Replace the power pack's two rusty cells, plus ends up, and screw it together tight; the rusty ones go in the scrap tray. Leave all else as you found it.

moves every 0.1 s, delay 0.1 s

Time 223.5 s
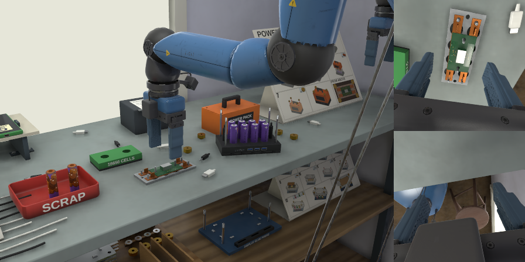C521 R635561546500600500579500561094e631527470 L482595454500600500562500421072e539528399

L501516500
L501516501500499499500
L501515500
L500512500
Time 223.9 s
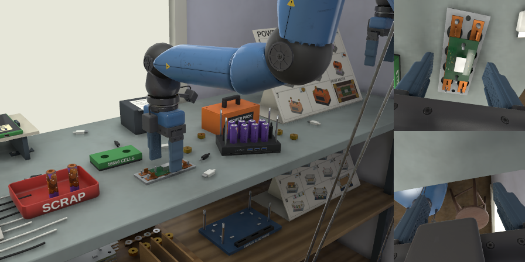C521 R635561546500600500579500561094e631527470 L482602454501600499562499422072e538527400

L500509500
L500504500
hold
hold
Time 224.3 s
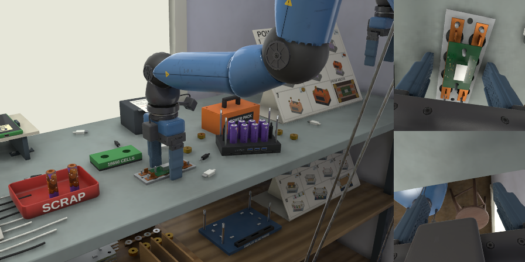C521 R635561546500600500579500561094e631527470 L482605454500600500563499422072e537527400

L500501500500500500474
hold
hold
hold
hold
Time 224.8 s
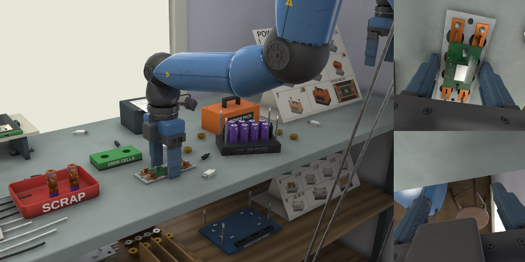C521 R635561546500600500579500561094e631527470 L482605455500600500563500422054e537527400

hold
L502494500500501500500
L505483501500502500500
L513470504500504500500
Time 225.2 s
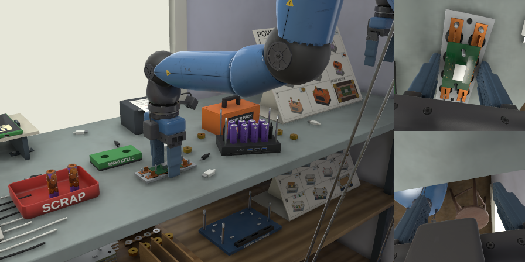C521 R635561546500600500579500561094e631527470 L483602455500600500561500421053e538528399

L525460508500508500500
L533456511500511500500
L538456512500512499500
L543464513500514499500
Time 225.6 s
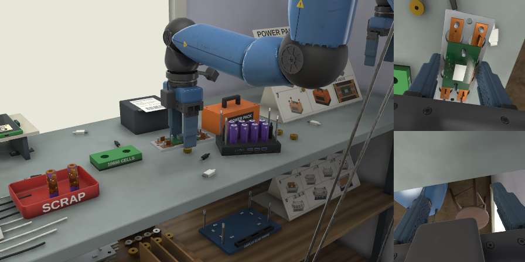C521 R635561546500600500579500561094e631527470 L496583459500600500549501413053e544528395

L549479516499516499500
L553491518499517499500
L554497518500518499500
L546501515501516499500
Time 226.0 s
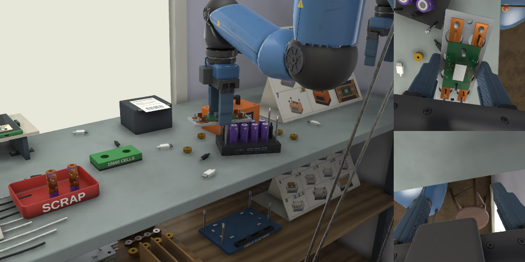C521 R635561546500600500579500561094e631527470 L519577467500600499525499403053e545528393

L533504510501511499500
L520504506500506499500
L509502503
L503500501
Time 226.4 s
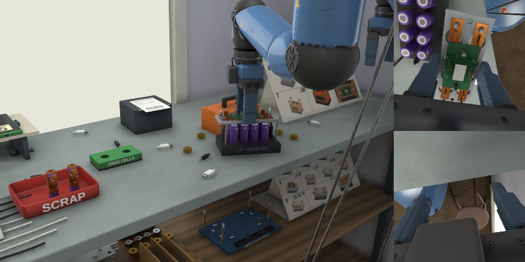C521 R635561546500600500579500561094e631527470 L529579470500600500514500401053e545528393

hold
hold
hold
L502500510
L504500521
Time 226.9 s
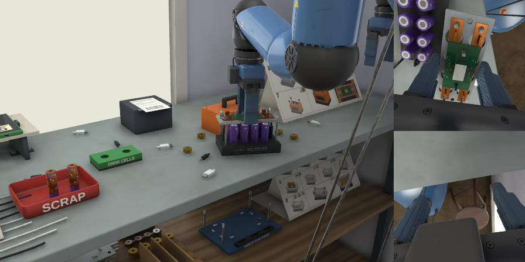C521 R635561546500600500579500561094e631527470 L529579471501600500514500401053e545528394

L505500531500500501500
L506500536
L506501532
L505504525
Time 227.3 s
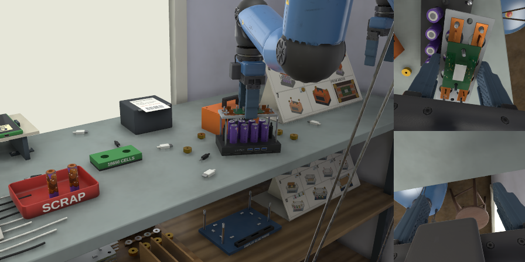C521 R635561546500600500579500561094e631527470 L531579485500600500514500401053e543527408

L502510514
L501514504
L501513499
L502510499
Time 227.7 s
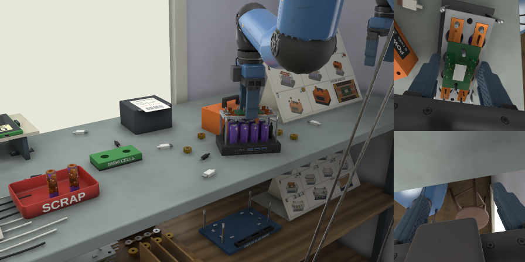C521 R635561546500600500579500561094e631527470 L532584490500600500514500401053e543526411

L502507500
L501505500
L500504500
L500504500
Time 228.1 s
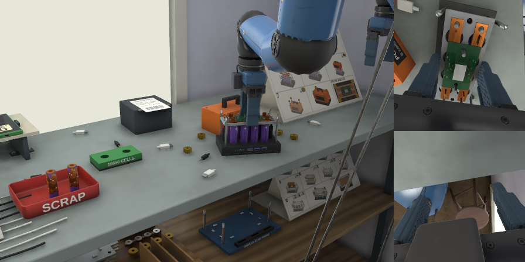C521 R635561546500600500579500561094e631527470 L533588490500600500514500401053e543526411

hold
L500500499
hold
hold
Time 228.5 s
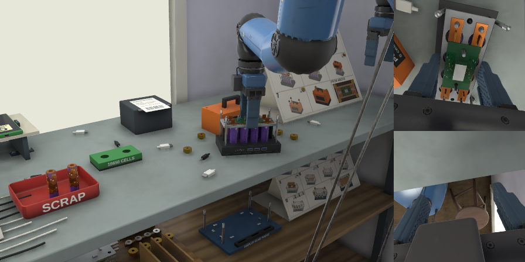C521 R635561546500600500579500561094e631527470 L533589490500600500514500401053e543526411

L500504500
L500508500
L500506500
hold
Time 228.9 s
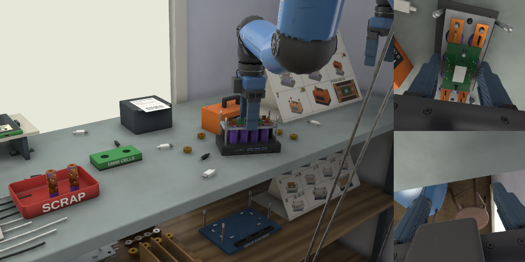C521 R635561546500600500579500561094e631527470 L533591490500600500514500401053e543526411

hold
L500500500500500500513
hold
hold
hold
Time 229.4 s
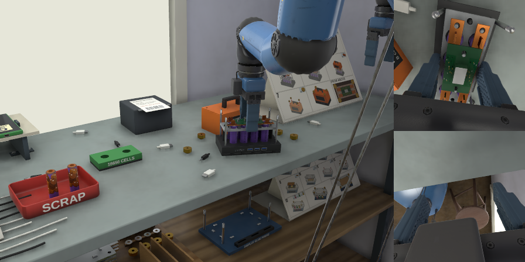C521 R635561546500600500579500561094e631527470 L533591490500600500514500401062e543526411

hold
hold
L500494500
L500483500
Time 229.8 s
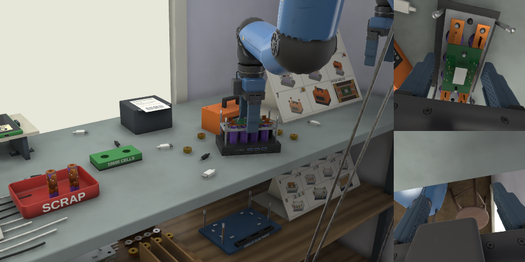C521 R635561546500600500579500561094e631527470 L533590490500600500514500401066e543526411

L500476500
L500475499
L500481499
L500492500
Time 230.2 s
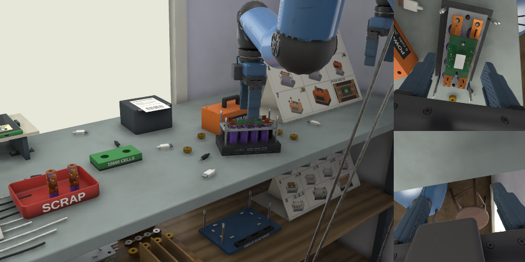C521 R635561546500600500579500561094e631527470 L533580490500600500514500401066e543526411

hold
L500500500
hold
L500498501500499500474
L499494504500498500500
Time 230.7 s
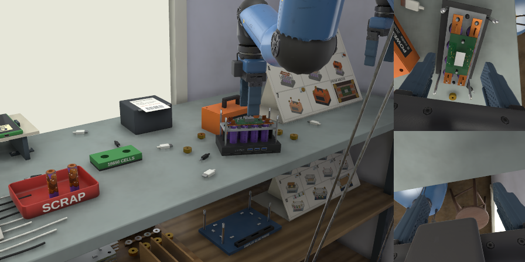C521 R635561546500600500579500561094e631527470 L533579490500600500515500401066e543526411

L497491515500495500500
L495490531500489500500
L493490544500483500500
L491490554500480500500
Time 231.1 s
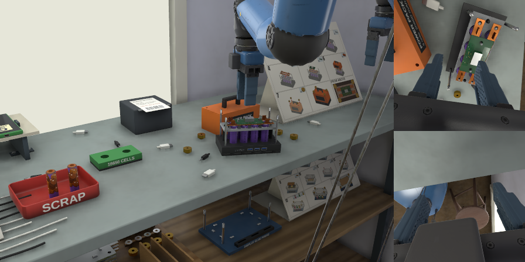C521 R635561546500600500579500561094e631527470 L530575503500600500531500405040e541522424

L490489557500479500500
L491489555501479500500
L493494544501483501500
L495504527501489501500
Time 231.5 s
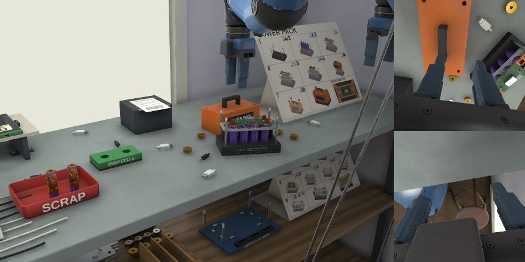C521 R635561547500600500579500561094e631527470 L526572526500600499558500418040e537510447

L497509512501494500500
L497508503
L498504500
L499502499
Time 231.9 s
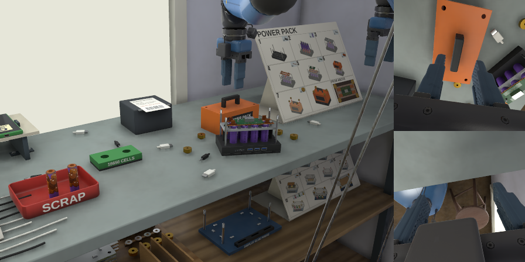C521 R635561546500600500579500561094e631527470 L525575529500600500562500422040e537506451

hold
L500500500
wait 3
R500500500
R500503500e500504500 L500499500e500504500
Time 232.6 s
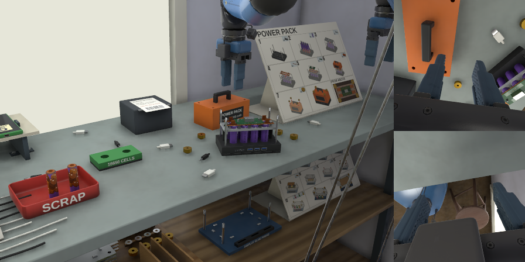C521 R635561546500600500579500561094e631527470 L525575529500600500562500421040e537507451

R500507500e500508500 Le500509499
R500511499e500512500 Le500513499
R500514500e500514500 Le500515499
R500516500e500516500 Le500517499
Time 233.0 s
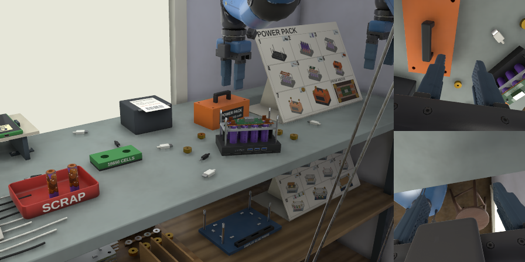C521 R635565546500600500579500561094e631532470 L525575529500600500562500421040e537512450

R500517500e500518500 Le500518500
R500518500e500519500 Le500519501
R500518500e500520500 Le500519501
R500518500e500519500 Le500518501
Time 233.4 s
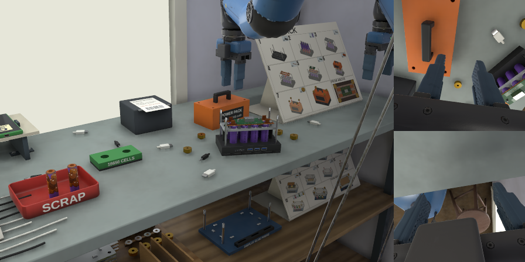C521 R635574546500600500579500561094e631540470 L525575529500600500562500421040e537520450

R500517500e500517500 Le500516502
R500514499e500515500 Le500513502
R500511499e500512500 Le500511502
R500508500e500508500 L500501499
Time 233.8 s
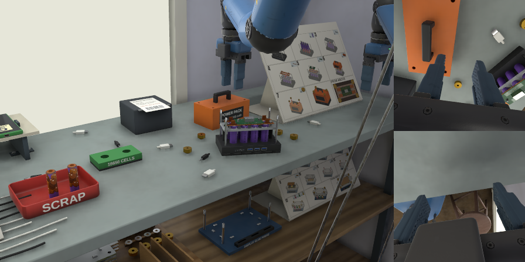C521 R635581546500600500579500561094e631547470 L525575529500600500562500421040e537527451

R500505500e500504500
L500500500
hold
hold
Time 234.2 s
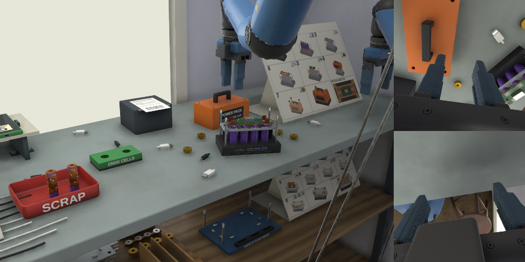C521 R635583546500600500579500561094e631548470 L525575529500600500562500421040e537528451

hold
L499500501500512500500
L499500503500525500500
L498500505500537500500
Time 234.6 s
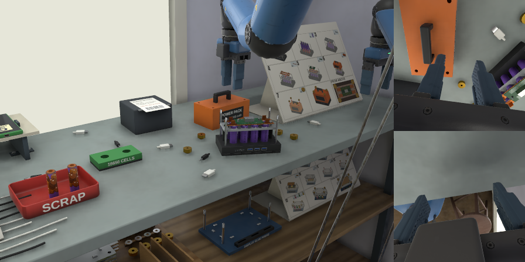C521 R635583546500600500579500561094e631548470 L525575530500600500546500411040e536527451

L497500507500546500500
L497500507500549500500
L497500507500549500500
L497500507500550500500
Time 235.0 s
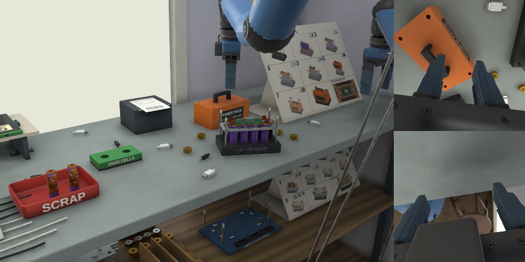C521 R635583546500600500579500561094e631548470 L523575533500600500475500403040e536524454

L497499507500550500500
L498500506499551500500
L498500507500550500500
L497500507500550500500
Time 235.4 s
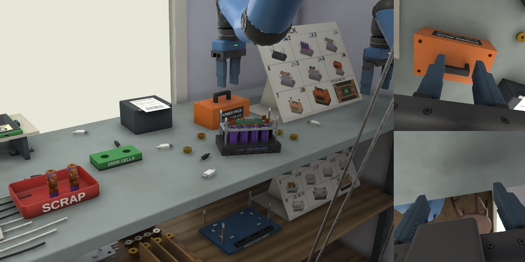C521 R635583546500600500579500561094e631548470 L522575536500600500414500448040e535521457

L497500507500550500500
L497499507500550500500
L497500507500550500500
L497499507500550500500
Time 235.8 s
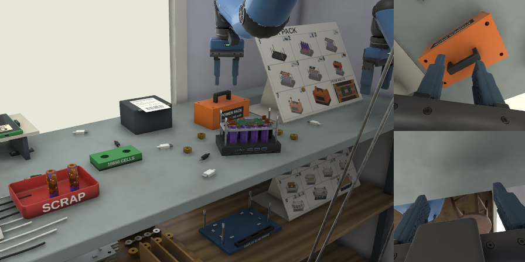C521 R635583546500600500579500561094e631548470 L520575539500600500403500523040e534518461

L497499506500548500500
L498500505500539500500
L498500504500528500500
L498500502500515500500
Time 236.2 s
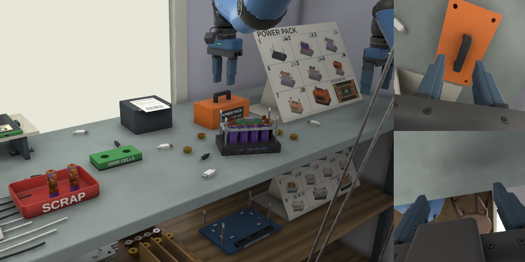C521 R635583546500600500579500561094e631548470 L519575542500600500433500574040e533514463

L498499500
L498499499
hold
L500500500
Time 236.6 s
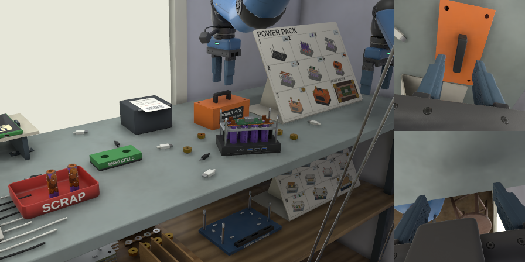C521 R635583546500600500579500561094e631548470 L519575542500600500436500577040e533514463

hold
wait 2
L500506500
L500513500
L500516500
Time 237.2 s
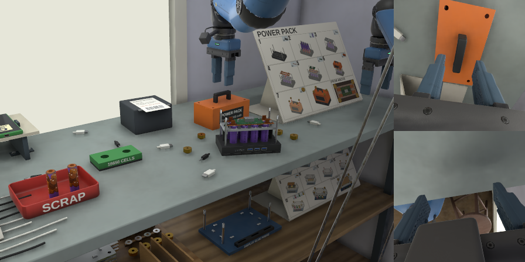C521 R635583546500600500579500561094e631548470 L519577542500600500436500577040e533514464

L500516500
L500515500
L500514499
L500511499
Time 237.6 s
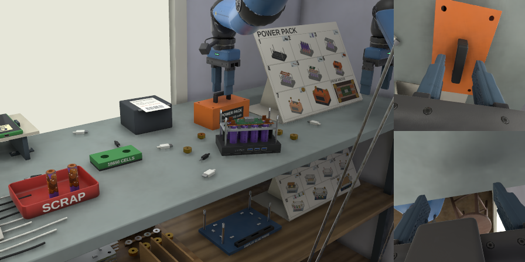C521 R635583546500600500579500561094e631548470 L519584542500600500436500577040e532513465

L500508500
L500504501
L500501500
hold
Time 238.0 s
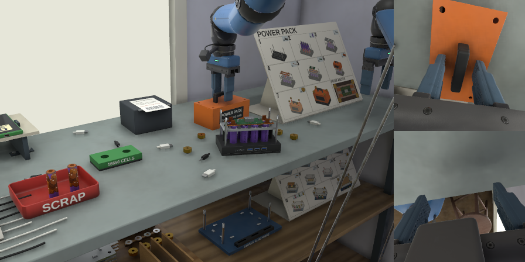C521 R635583546500600500579500561094e631548470 L519588542500600500436500576040e532512465

hold
L500499500500500500467
hold
hold
hold
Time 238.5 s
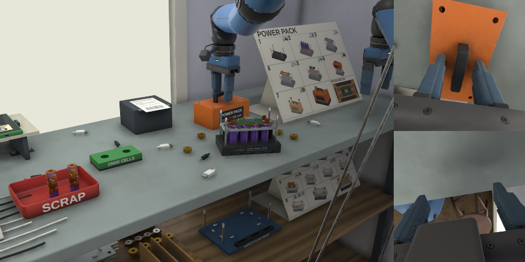C521 R635583546500600500579500561094e631548470 L519587542500600500436500576026e532512465

hold
hold
L500497499
L500493499
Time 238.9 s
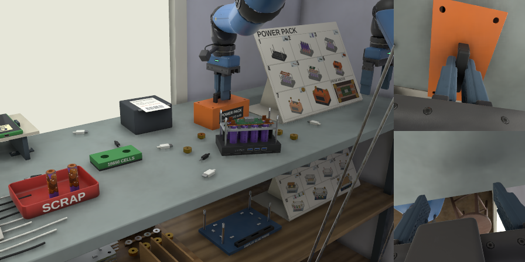C521 R635583546500600500579500561094e631548470 L519587542500600500436500577013e532512465

L500489500
L500488500
L501490500
hold
